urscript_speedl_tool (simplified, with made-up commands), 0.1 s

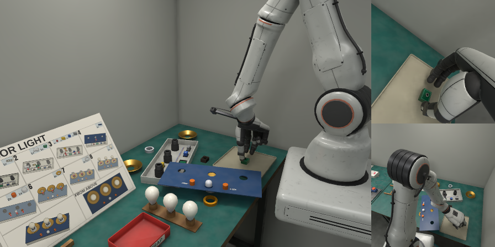R 242 545 1017, 0 100 1, 57 0 82, 48, tips 21 32 176, 34 100 178, 9 101 178, -14 57 94, -30 55 85. Base. Camera 594, 0 37 93, 100 1 0

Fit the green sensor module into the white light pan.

speedl(in_tool([0.002, -0.005, 0.064, 0.00, 0.00, 0.00]), a=5)
rq_move(166)
set_thumb([0.000, 0.000, 0.000])
set_index([0.000, 0.000, 0.000])
set_middle([0.000, 0.000, 0.000])
set_ring([0.000, 0.000, 0.000])
set_little([0.000, 0.000, 0.000])
set_base([0.000, 0.000, 0.00])
